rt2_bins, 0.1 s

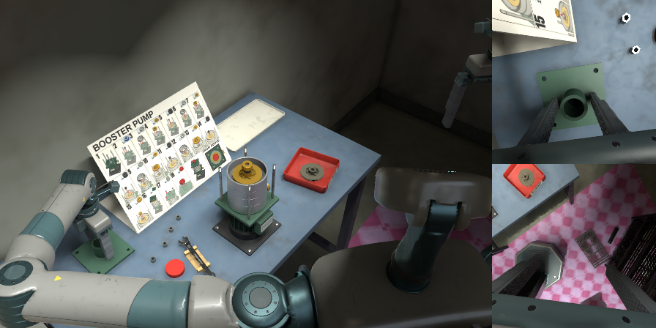R 455 -344 419, 1 0 -100, 0 -100 0, 128. L 499 616 29, 0 0 -100, -76 -65 0, 63. Base. Camera -313 318 1088, 71 -10 -69, -14 -99 0

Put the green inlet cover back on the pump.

0 128 128 128 128 128 128 0 129 128 127 128 128 128 209 128 128 128
